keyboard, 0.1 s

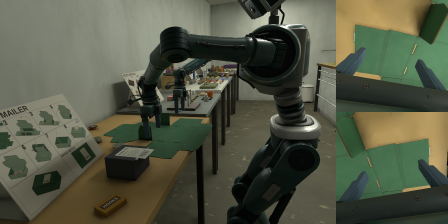R 52 312 1318, -3 100 -7, 35 8 93, 104. L -82 310 959, 3 100 7, 35 -8 93, 104. Base. Camera 393, -1 24 97, 100 6 0

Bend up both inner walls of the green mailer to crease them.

R> d13 f14 w8 L> d4 f12 s14
